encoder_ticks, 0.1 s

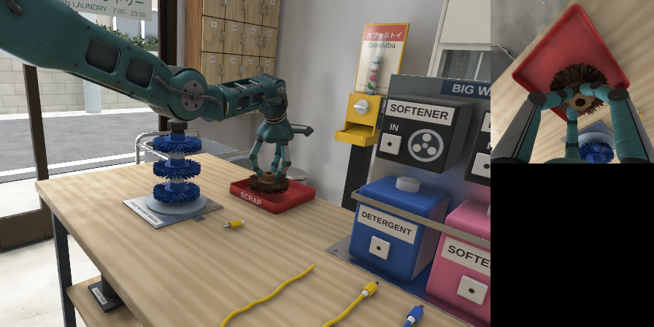R joints -5 61 37 13 -58 160, 729 76 74, 3 1 -100, -93 -37 -3, 23, tips 0 -7 150, 20 12 151, -25 14 151. Torso joints 602. Base. Camera 72 -497 366, 66 69 -30, 73 -68 7
1994,2739,2473,2198,1385,3869,23,0,-7,150,20,12,151,-25,14,151,602,0,0,2048

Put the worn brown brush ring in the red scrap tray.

1994,2741,2422,2206,1434,3855,7,-2,-1,147,-4,11,141,4,-2,133,602,0,0,2048
